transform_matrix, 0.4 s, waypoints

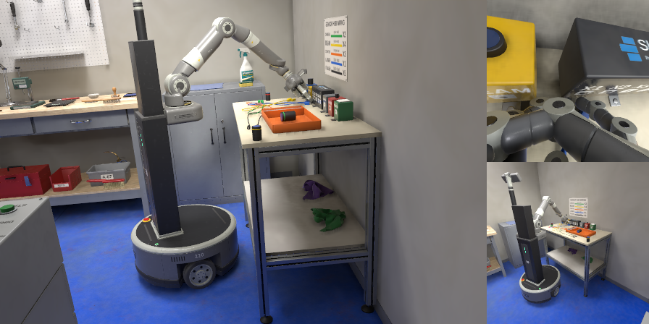R 801 -75 884, 48 -46 -75, -44 -86 24, 16, tips 0 -17 167, 30 -52 60, 0 22 178, -30 -53 59. Base. Camera -406 -2128 1274, 34 89 -30, 93 -37 -8
matrix: 0.758 -0.442 0.479 0.801 -0.215 -0.863 -0.457 -0.075 0.616 0.244 -0.749 0.884; gripper: 0.016; thumb: 0.000 -0.017 0.167; index: 0.030 -0.052 0.060; middle: 0.000 0.022 0.178; ring: -0.030 -0.053 0.059
base: 0.000 0.000 0.000

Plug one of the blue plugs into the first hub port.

matrix: 0.744 -0.495 0.449 0.798 -0.261 -0.834 -0.487 -0.074 0.615 0.244 -0.749 0.878; thumb: 0.000 -0.016 0.167; index: 0.030 -0.051 0.058; middle: 0.000 0.023 0.179; ring: -0.030 -0.052 0.057
